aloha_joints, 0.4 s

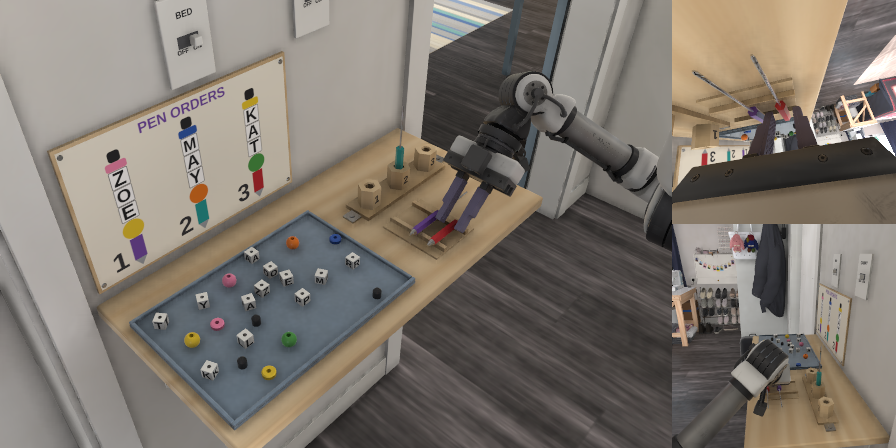R joints 91 55 -78 133 -75 91 -45, 556 4 33, 1 71 -70, -100 2 0, 26. Torso joints 557. Camera 170 684 670, 52 -56 -65, -73 -68 -1
[1.582, 0.957, -1.367, 2.327, -1.308, 1.589, -0.785, 0.23, 0.557]

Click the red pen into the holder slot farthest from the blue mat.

[1.600, 0.943, -1.397, 2.326, -1.331, 1.590, -0.804, 0.23, 0.557]
